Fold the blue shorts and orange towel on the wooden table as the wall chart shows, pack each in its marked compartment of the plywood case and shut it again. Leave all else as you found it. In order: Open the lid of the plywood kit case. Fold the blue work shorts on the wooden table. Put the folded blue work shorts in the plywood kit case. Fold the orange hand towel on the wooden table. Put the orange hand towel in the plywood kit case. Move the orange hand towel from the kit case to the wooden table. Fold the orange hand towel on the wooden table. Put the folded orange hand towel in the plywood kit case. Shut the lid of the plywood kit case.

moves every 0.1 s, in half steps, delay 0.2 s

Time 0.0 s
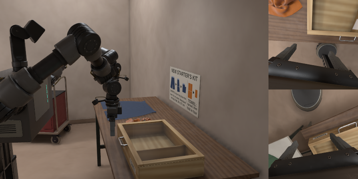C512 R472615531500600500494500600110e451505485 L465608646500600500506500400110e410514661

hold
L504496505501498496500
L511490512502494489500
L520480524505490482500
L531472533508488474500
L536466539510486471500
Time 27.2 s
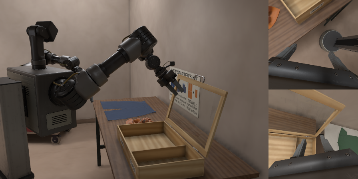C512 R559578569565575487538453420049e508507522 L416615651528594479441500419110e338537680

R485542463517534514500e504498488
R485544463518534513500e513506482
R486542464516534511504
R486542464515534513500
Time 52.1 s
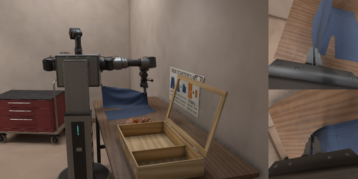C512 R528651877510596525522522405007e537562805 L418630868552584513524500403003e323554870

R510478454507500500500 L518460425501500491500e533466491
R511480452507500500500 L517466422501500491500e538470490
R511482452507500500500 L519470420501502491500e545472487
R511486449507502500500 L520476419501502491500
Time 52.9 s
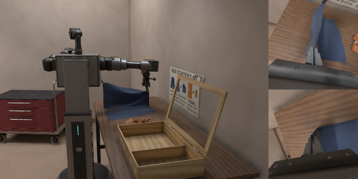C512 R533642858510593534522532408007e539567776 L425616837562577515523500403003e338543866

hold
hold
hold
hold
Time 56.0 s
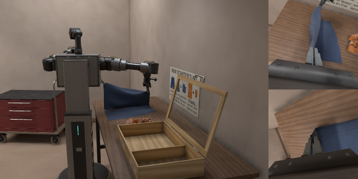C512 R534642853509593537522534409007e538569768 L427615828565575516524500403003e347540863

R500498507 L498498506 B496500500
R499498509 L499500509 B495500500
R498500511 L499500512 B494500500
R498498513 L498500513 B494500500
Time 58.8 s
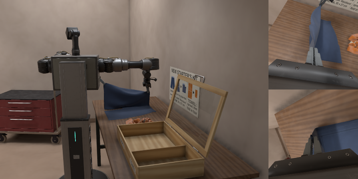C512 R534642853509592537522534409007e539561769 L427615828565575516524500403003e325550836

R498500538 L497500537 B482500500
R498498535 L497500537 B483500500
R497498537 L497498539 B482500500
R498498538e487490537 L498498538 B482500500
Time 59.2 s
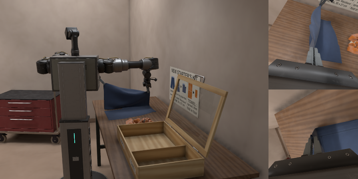C512 R534642853509592537522534409007e538560769 L427615828565575516523500403003e323551831

R498498538e485486539 L498498535 B482500501
R498498538e485488539 L498500535 B482500500
R498500538e486494534 L495500538 B482500500
R497500537e486500534 L495500538 B482500500
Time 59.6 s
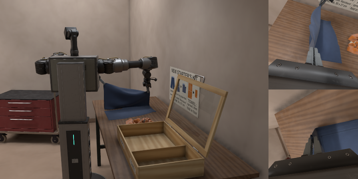C512 R534642853509592537522534409007e536558769 L427615828565575516523500403003e322552824

R498498535e486498531 L498498535 B483500500
R497498537 L499500536 B483500500
R498498535 L498500535 B483500500
R498500535 L497500537 B483500500
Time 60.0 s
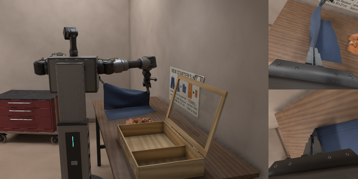C512 R534642852509592537522534409007e534558769 L427615828565575516523500403003e321552816

R498498535 L496498534 B484500500
R499498533 L497498532 B484500500
R498500535 L498500535 B484500500
R498500530 L497500532e503496499 B484500500
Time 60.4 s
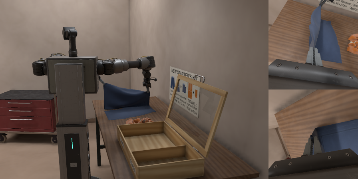C512 R534642853509592537522534409007e530558769 L427615828565575516523500403003e322553807

R497498532 L497498532e506492499 B485500500
R498498530 L497498529 B485500500
R498498530 L497498529 B486500500
R500498529 L498500528 B486500500
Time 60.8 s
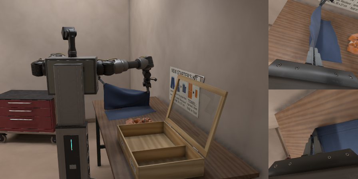C512 R534642852509592537522534409007e527558768 L427615828565575516523500403003e323553802

R498498528 L498500528 B487500500
R499500526 L499500526 B487500500
R497498525 L497498525 B488500501
R497500525 L498500523 B488500500
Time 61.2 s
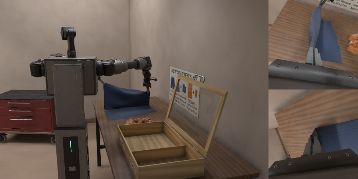C512 R534642852509592537522534409007e523558768 L427615828565575516523500403003e324553796

R498500523 L498500523 B489500500
R500500522 L497500522 B489500500
R501498520 L497498522 B490500500
R497498518 L497498518 B491500500
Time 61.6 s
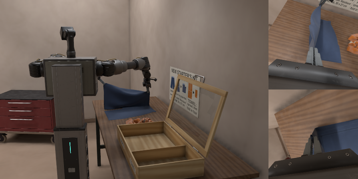C512 R534642852509592537522534409007e519559768 L427615827565575516524500403003e326553791

R497498518 L499498516 B492500500
R499498516 L499500516 B492500500
R499500516 L499500516 B493500500
R501500513 L498500513 B494500500
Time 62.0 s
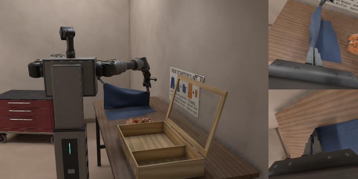C512 R534642852509592537522534409007e515560768 L427615827565575516524500403003e328554787

R499500512 L499498512 B494500500
R500498510 L499500509 B495500500
R499498509 L500498507 B496500500
R498498506 L497498508 B497500500
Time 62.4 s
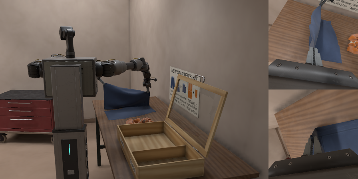C512 R534642852509592537522534409007e512561768 L427615827565575516524500403003e329554784

R499500504 L498498506 B497500500
R499500504 L499500504
hold
hold
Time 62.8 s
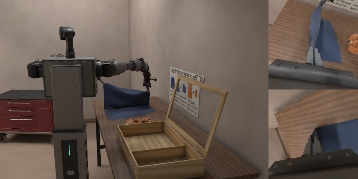C512 R534642852509592537522534409007e510562769 L427615828565575516524500403003e330554782

hold
hold
hold
hold
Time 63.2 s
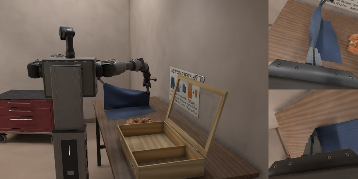C512 R534642853509592537522534409007e509562769 L427615828565575516524500403003e330554782

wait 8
R503498495 L501500488
R508498488502500501500 L505500475503500499500
R511500476 L511502456
R511502466503500502500 L514504441504502501500
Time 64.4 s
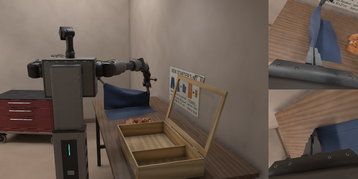C512 R534642852509592537522534409007e510562769 L428616827565575516524500403003e330554782

R511506456506500502500 L517512426503502502500
R511508452506500502500 L520518419505500503500
R512512450506500502500 L520524419505500503500e503506499
R511516452506500502500 L520530419506500502500e513506499
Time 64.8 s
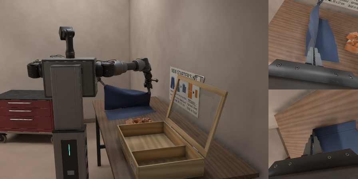C512 R537643845509591540522537410007e518561761 L431617815564575518523503403003e328555782

R510522451506500502500 L519536420
R510524454506500502500 L519540423504500501500
R512526455506500502500 L517546426505500503500
R511528456 L518550428505502503500
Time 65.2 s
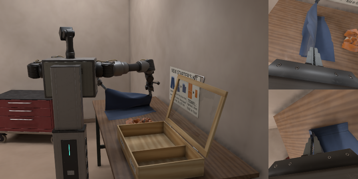C512 R539647836508590543521541411007e528562749 L435624799563575521523507403003e330557782

R511532456506500502500 L517554429506500502500
R511534459506500502500 L515558433506500502500
R510536461506500502500 L514560437506500502500e540538488
R508534464506500502500 L515560440506500502500e541538487
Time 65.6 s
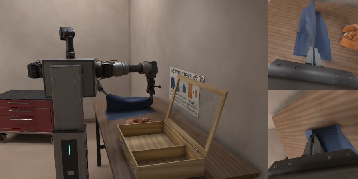C512 R541653827507588547521545413007e534565739 L438634784562575523523511403003e335564782

R507536466506500502500 L514564444506500502500e539542486
R508538467506500502500 L512566447505500503500
R508538471 L511566452505500503500
R508538474504500501500 L510564458506500502500e522570479
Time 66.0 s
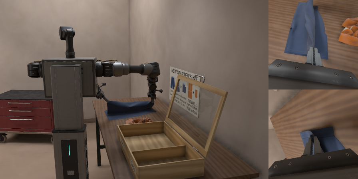C512 R543660820506586550520548415007e537568732 L442647773561575526523515404003e343572779

R506538477506500502500 L509564462506500502500e507590476
R505536479507500500500 L507560466504500501500e500594471
R503528482 L505552475504500501500e501572474
R502520487504500501500 L503538482504500501500e499550480
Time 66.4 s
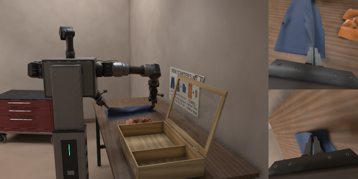C512 R545668815505585553520551416007e538570728 L444660765560575529522519404003e348586775

L501520491e499530487
R501504498
hold
hold
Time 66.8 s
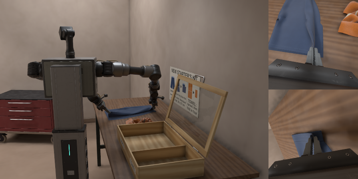C512 R545672813505583555519553418007e538572727 L445666761559574531523521405003e348598771

hold
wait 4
R499500502502500501500 L501506496502500501500
R498500506506500502500 L501514491e501524488
R498502511509500501500 L500524486504500501500e498540482
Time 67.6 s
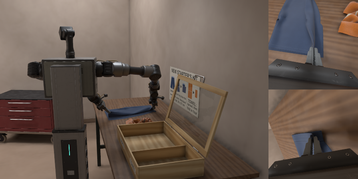C512 R545672813505583555519553418007e538572727 L445666761559574531522521405003e347598771

R498502513511500502500 L500530483506498502500e499542480
R498506513511500502500 L500532483506498502500e500540478
R496512512511500502500 L501530481504500501500e497542476
R497518508 L500526483
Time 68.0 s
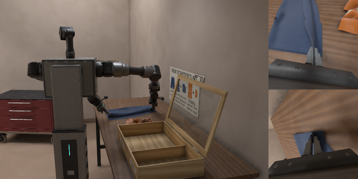C512 R545672815504580559519558420007e538574727 L445670759558574533522524406003e347604768

R498516506 L499520487
R499510504
hold
hold
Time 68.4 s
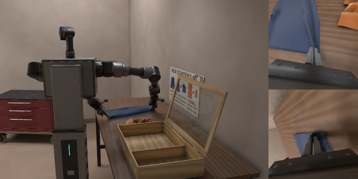C512 R544675817503578563518561423007e537576729 L445676756558574534522526406003e347610765

hold
R501500498500500500527 L499500497499500502530
R502498497500500500540 L499500497499500502540
R502496494 L500498493500500500540
R500494493 L502496494500500500528
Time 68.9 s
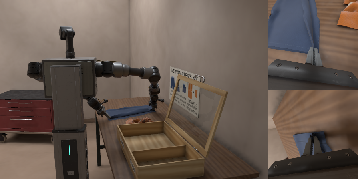C512 R544676817503578563518561423007e537576729 L445676756558574534522526406004e347610765

R501494491 L501496491
R502494487 L502494489e497516491
R504490481 L502486487e495522487
R506480477 L502478487e494522488
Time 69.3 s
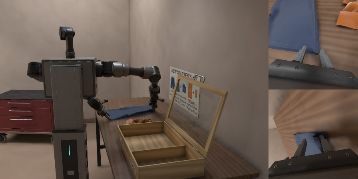C512 R545674816503578563518562423046e538576728 L445676754558574534522526406046e348610764

R505466472 L502462487
R503454471498500499500 L502452487
R502448472489500498500 L501444488494498501500
R503446475481500496500 L501444488488498504500
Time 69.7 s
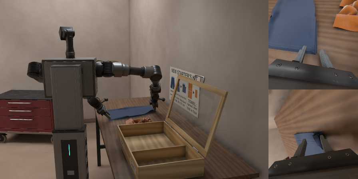C512 R546670810503578563518561423047e541571720 L446670751558574534522526406046e347615762

R501444481475500495500 L501444496485498504500e529500486
R499446487475500495500 L501446498485498504500e537474503
R497454493479498495500 L500454500488498504500e533460513
R499466494485500497500 L500468500492498504500e527462514
